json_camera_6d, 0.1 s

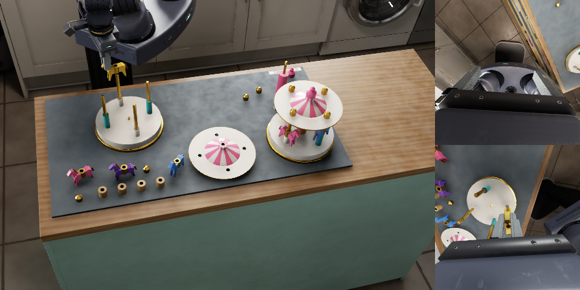R -325 -238 1552, -6 64 77, -46 -70 55, 11. L 22 -671 1681, -6 64 77, -42 68 -60, 110. Base. Camera 1276, 6 -64 -76
{"right": {"position": [-0.325, -0.238, 1.552], "rotation": [-0.884, 0.325, -0.336, -0.464, -0.696, 0.548], "gripper": 0.011}, "left": {"position": [0.022, -0.671, 1.681], "rotation": [0.903, 0.359, -0.234, -0.425, 0.678, -0.599], "gripper": 0.110}, "base": [0.000, 0.000, 0.000]}

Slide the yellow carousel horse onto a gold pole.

{"right": {"position": [-0.325, -0.235, 1.555], "rotation": [-0.884, 0.326, -0.335, -0.464, -0.696, 0.548], "gripper": 0.000}, "left": {"position": [0.022, -0.671, 1.681], "rotation": [0.904, 0.359, -0.235, -0.425, 0.678, -0.600], "gripper": 0.110}, "base": [0.000, 0.000, 0.000]}
